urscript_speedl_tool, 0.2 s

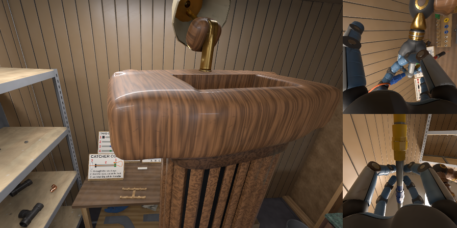R 145 500 1190, -96 0 28, -20 -71 -68, 30, tips 0 -25 178, 25 0 178, 0 25 178, -24 -1 178. L 262 388 1106, 25 58 78, 61 53 -59, 0, tips 0 7 163, 121 0 174, 0 -8 162, -121 0 174. Base. Camera 1127, 2 39 92, 100 -5 0

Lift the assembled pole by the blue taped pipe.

speedl(in_tool([0.000, 0.000, -0.002, 0.00, 0.00, 0.00]), a=5) # right
rq_move(235) # right
set_thumb([0.000, 0.000, 0.000]) # right
set_index([0.000, 0.000, 0.000]) # right
set_middle([0.000, 0.000, 0.000]) # right
set_ring([0.000, 0.000, 0.000]) # right
speedl(in_tool([0.000, 0.043, 0.007, 0.00, 0.00, 0.00]), a=5) # left
rq_move(255) # left
set_thumb([0.000, 0.000, 0.000]) # left
set_index([0.000, 0.000, 0.000]) # left
set_middle([0.000, 0.000, 0.000]) # left
set_ring([0.000, 0.000, 0.000]) # left
set_base([0.000, 0.000, 0.00])
